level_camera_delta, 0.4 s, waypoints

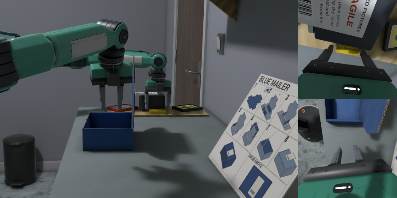R -103 220 1067, -2 97 25, 97 -5 25, 36. L 46 354 1693, -1 100 0, 98 1 17, 86. Base. Camera 1255, 0 19 98, 100 -2 0

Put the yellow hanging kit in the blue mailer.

R500500500 L500518499 B500500500
